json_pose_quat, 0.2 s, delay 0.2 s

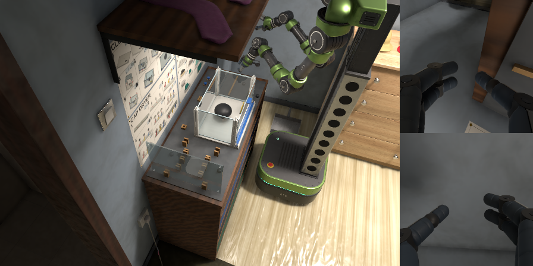R 534 -381 1057, 99 -11 -3, 5 13 99, 46, tips 0 -32 145, 12 31 147, -12 31 146. L 519 -132 861, 46 -39 -80, 6 91 -41, 22, tips 0 20 145, 12 -19 146, -12 -19 146. Base. Camera 175 1486 2105, 24 -60 -76, -93 -36 0
{"right": {"position": [0.534, -0.381, 1.057], "rotation": [0.548, 0.504, 0.513, 0.427], "gripper": 0.046, "thumb": [0.000, -0.032, 0.145], "index": [0.012, 0.031, 0.147], "middle": [-0.012, 0.031, 0.146]}, "left": {"position": [0.519, -0.132, 0.861], "rotation": [0.236, -0.022, 0.948, -0.211], "gripper": 0.022, "thumb": [0.000, 0.020, 0.145], "index": [0.012, -0.019, 0.146], "middle": [-0.012, -0.019, 0.146]}, "base": [0.000, 0.000, 0.000]}

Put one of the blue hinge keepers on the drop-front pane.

{"right": {"gripper": 0.045}, "left": {"position": [0.609, -0.025, 0.876], "rotation": [0.147, -0.019, 0.987, -0.067]}}
